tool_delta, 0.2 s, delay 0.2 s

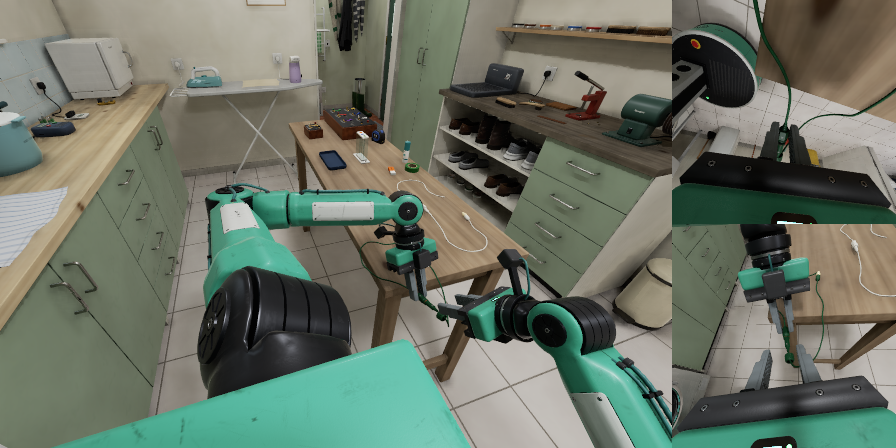R 232 469 358, -35 66 67, 89 0 47, 36. L 193 535 441, 21 89 -40, 89 -1 46, 15. Camera 566, 0 60 80, 100 0 0

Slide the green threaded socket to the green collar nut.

R485503525500494500493 L500500500500500500485
